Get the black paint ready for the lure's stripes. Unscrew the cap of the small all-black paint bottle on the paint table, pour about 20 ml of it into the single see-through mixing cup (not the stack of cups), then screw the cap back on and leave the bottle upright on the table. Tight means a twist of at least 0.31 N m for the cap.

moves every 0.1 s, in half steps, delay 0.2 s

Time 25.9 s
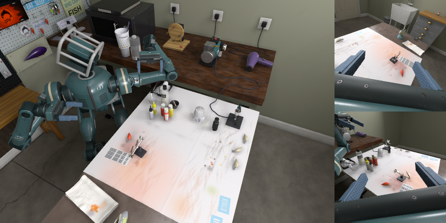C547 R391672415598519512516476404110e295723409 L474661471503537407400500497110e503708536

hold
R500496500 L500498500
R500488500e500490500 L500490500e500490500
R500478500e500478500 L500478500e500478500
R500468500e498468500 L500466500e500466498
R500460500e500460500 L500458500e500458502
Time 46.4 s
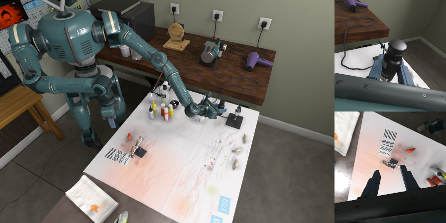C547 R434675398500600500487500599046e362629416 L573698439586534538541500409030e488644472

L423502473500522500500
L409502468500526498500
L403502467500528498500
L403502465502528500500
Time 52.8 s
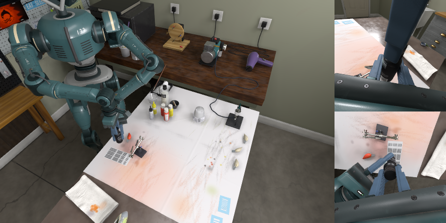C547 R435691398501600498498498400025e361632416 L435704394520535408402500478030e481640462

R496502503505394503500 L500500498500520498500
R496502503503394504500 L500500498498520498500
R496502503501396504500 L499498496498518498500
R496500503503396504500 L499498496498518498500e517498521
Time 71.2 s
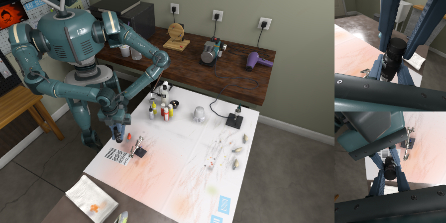C547 R435691399500600500598500482025e362630417 L433704394497534406400500503030e490644476

R496506501500608502500 L506500501502478498500
R496504501500608502500 L506498501502478498500
R496504501500608502500 L506498501500478498500
R496504501501608504500 L506500501500478498500
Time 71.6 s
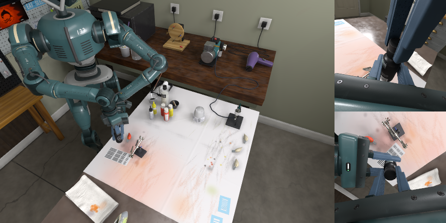C547 R435691398501600499557499418025e361631416 L434704394511534407401499488030e487647473

R496504501503608504500 L506500501500478498500
R496504501502608502500e503514504 L506500501500480498500
R496504501502608502500 L506500501498480498500
R496504501502608502500 L506498501498480498500
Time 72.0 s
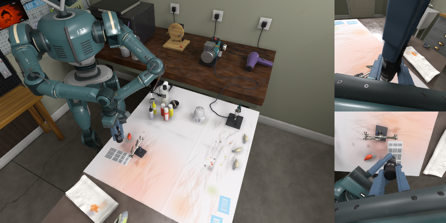C547 R435691398501600499483499401025e361631416 L435703394526535410404500472030e483651470

R496504503502610502500 L506500501498480500500e476510483
R495502503502610502500 L504500499498480500500
R495502503502608502500 L504498499498482500500
R496502503502608502500 L506500499498482500500
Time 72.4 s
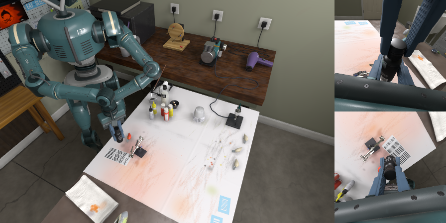C547 R435691398501600499418500442025e361633417 L436703395539535415409500458030e478653467

R498502502502608502500 L506500499498484500500
R496502503504608499500 L506500499498486502500
R496502503502608500500 L504500499498488502500
R496502503502608500500 L504500499498490502500
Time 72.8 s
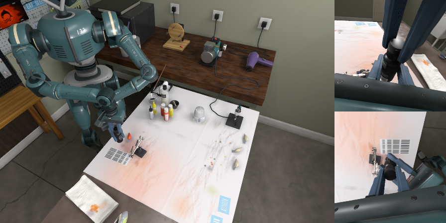C547 R435691398500600498404501527025e362634417 L436703395551534421416501446030e473656464

R498502502502604500500 L504502499498494502500
R498502502502580500500
R498502502502554500500 L504502497500498502500
R498500500502530500500
